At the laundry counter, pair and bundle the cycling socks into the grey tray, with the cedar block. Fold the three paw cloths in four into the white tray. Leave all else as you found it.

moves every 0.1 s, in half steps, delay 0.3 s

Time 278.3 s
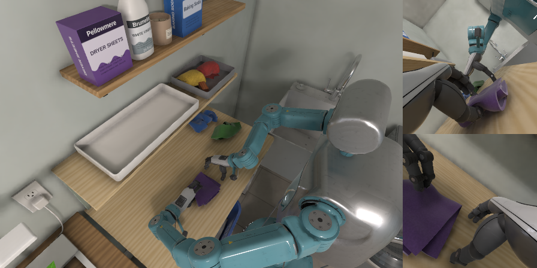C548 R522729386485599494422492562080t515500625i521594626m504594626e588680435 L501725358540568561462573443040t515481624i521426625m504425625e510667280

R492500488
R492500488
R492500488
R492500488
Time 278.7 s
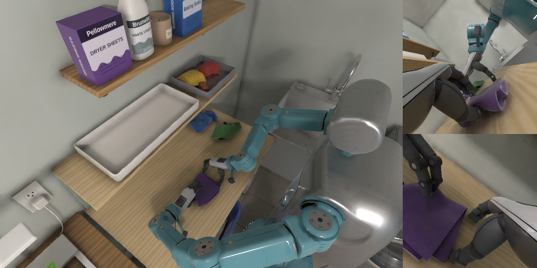C548 R520730383485599494422492562080t515500625i521594626m504594626e586679432 L501725358540568561462573443040t515481624i521426625m504425625e510667280

R492500485
R492500485
R492500488
R492500488
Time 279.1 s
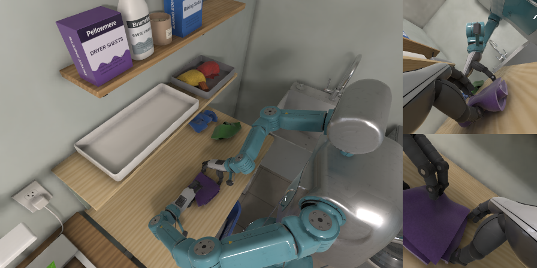C548 R518730380485599494422492562080t515500625i521594626m504594626e585678429 L501725358540568561462573443040t515481624i521426625m504425625e510667280

R493500489
R495500493
R497500495
hold
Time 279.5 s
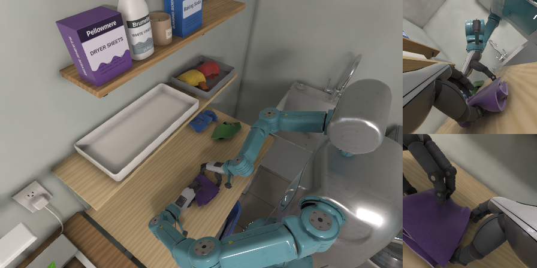C548 R516730378486599494422492562080t515500625i521594626m504594626e583678426 L501725358540568561462573443040t515481624i521426625m504425625e510667280

hold
hold
L502498501497500503500t500506500i500494500m500495500
L505498504493502505500t500511500i500489500m500489500
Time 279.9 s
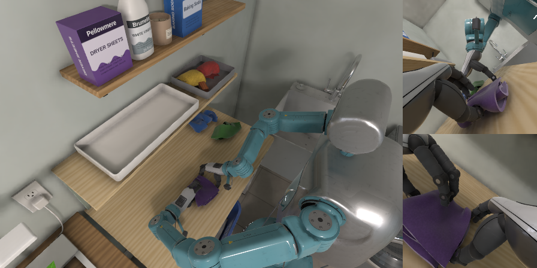C548 R515730376485599494422492562080t515500625i521594626m504594626e583678425 L501725358540568561462573443040t515481624i521426625m504425625e510667280

L506498505489502507500t500516500i500484500m500485500
L508496506487504510500t500514500i500486500m500486500
L508496506487504510500t500510500e501482490
L507498504487502510500t500508499e501486490
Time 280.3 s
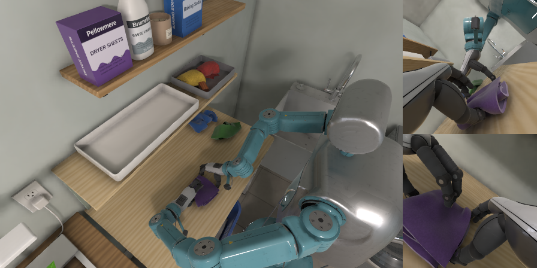C548 R515730376485599494422492562080t515500625i521594626m504594626e583678425 L502725358539571558460570441056t515488625i521418625m504418625e510666280

L507500504485502511500t500507499e501484490
R500500500 L508498506485504511500t501507499e500484497
L509500508487504510500
L509502508487504510500t501502500
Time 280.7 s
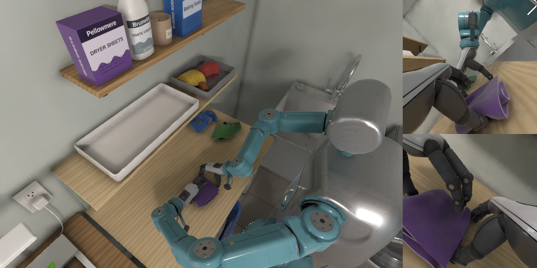C548 R515730376485599494422492562080t515500625i521594626m504594626e583678425 L503724359535580550454560435077t515498624i521407625m504407625e510662278

L509502505487504510500t500498500
L508502506487504510500
L509504508485504511500t500497500e498488506
L508504506485504511500e498490506
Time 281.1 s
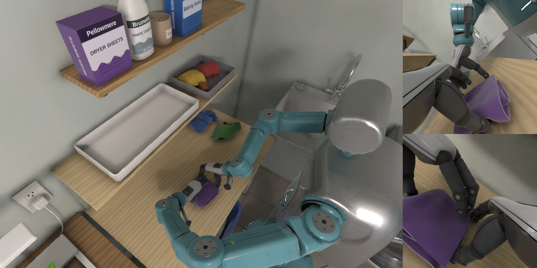C548 R515730376485599494422492562080t515500625i521594626m504594626e583678425 L505725361529587540448549431082t515503624i521406625m504406625e510658278

L506504502487502510500e500490500
L503504503489502509500t500496500i500503500m500503500
L503504503489500509500t500494501m500502501
L502504501488500508500t500488501i500507501m500504500e499492504
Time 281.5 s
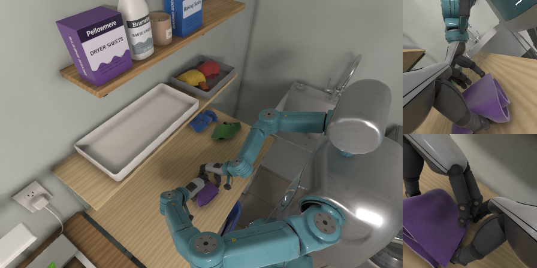C548 R515730376485599494422492562080t515500625i521594626m504594626e583678425 L506726361523593529442537427079t515500624i521406625m504406625e509655280

L500504500491500508500t500497500i500502500m500501500
L500506497492500506500t500499500i500502500m500502500
L497504497493500505500t500497500i500503500m500505500
L497502497493500505500i500504500
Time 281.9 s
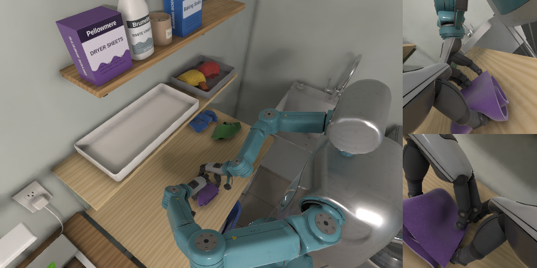C548 R515730376485599494422492562080t515500625i521594626m504594626e583678425 L507727361517596521440527425067t515493625i521411626m504410625e509653280

L497502497495500506500i500504500m500505500
L498504496496500505500t500498500i500504500m500504500e500498500
L498504496496500502500t500492500i500505500e501506496
L497502497496500502500t501482498i500511499m500506499e501506496
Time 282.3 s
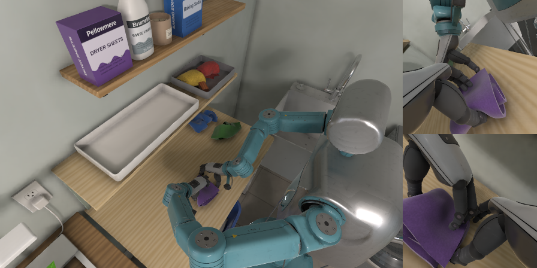C548 R515730376485599494422492562080t515500625i521594626m504594626e583678425 L506728361513598517439521424061t515490625i521415626m504414625e509651281

L498502499t501477496i500514498m500508499
Lt501485497m500509499
Lt500495499m500507500
Lt499501501i500503500m500505500
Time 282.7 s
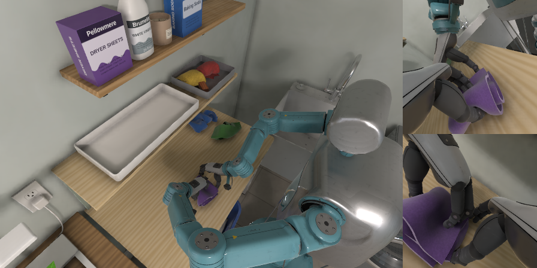C548 R515730376485599494422492562080t515500625i521594626m504594626e583678425 L505728360511598514438518423042t516478624i521423625m504420625e509651281

Lt499503501i500501500
Lt499503501i500500501
Lt500503501
Lt500503501
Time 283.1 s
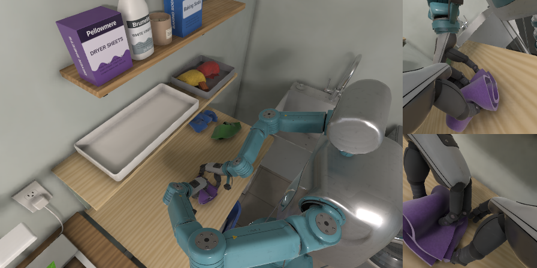C548 R515730376485599494422492562080t515500625i521594626m504594626e583678425 L506728360511598514438518423027t516470623i521430624m504427625e509651281

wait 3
L500502500501500498500t500501500i500499500
L498506499507500495500
L498508499513500490500
L497508497515500489500
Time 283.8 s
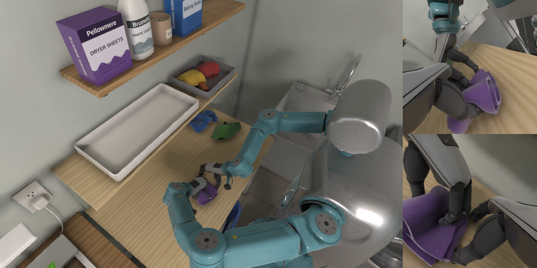C548 R515730376485599494422492562080t515500625i521594626m504594626e583678425 L506728360511598514438518423031t515475624i521430625m504428625e509651281

L498506499513500488500
L498504499512500489500
L498506499509500492500
hold
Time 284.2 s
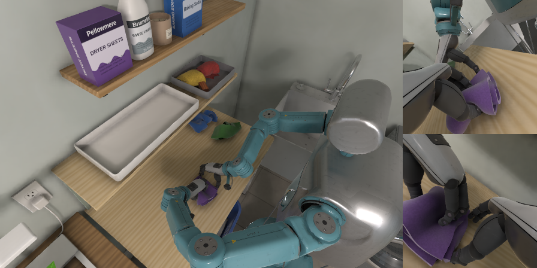C548 R515730376485599494422492562080t515500625i521594626m504594626e583678425 L505729360518596523440529426032t515476624i521430625m504428624e509656279

L502506501503500497500t500497500i500502500m500502500
L503504503505500497500t501490498i500507499m500505500
L505504504507500495500t501482495i500512497m500507498
L505502504508500494500t502478493i500515496m500509498
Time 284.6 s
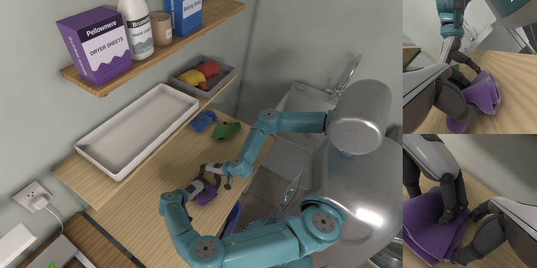C548 R515730376485599494422492562080t515500625i521594626m504594626e583678425 L505729360522594528441535427031t515475624i521429625m504428625e510659279

L505500504508500494500t502481494i500513496m500508498
L502500504508500494500
L502502504508500494500t502484494i499513496m500507498
L503504505508500494500i499514496m500508498
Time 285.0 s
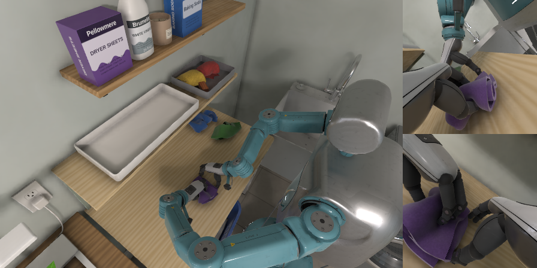C548 R515730376485599494422492562080t515500625i521594626m504594626e583678425 L506729360526591532443541429015t516464622i521436624m504433624e510661278

L503504505507500495500t502484494
L503502505507500495500t502483494i500515496m500509498
L505502504505500494500i500515495m500509497
L503502503505500494500
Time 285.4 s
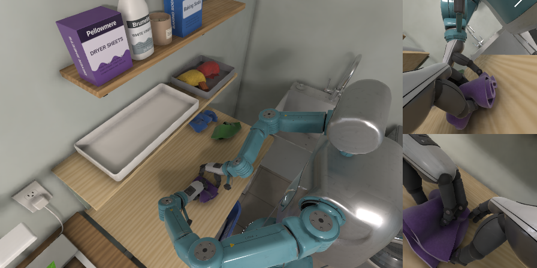C548 R515730376485599494422492562080t515500625i521594626m504594626e583678425 L507730362530588537445548432013t516463622i520436624m504434625e510664279

Lt502482493i499516494m500510496
hold
L502502501
hold
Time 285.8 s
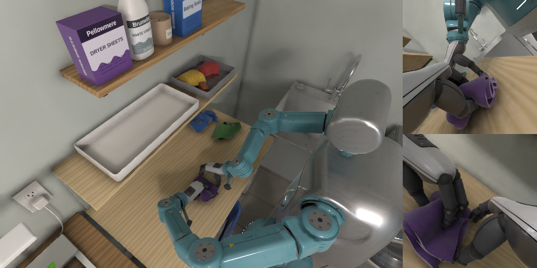C548 R515730376485599494422492562080t515500625i521594626m504594626e583678425 L507730362533585541447552434012t516463622i521436625m504435625e510666279

L502504501
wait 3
R503498505 L500496500501498498500
R508496512 L500490500
R514492520 L499478502502496501500
R519488527 L499468502503492500500t502482493i500516495
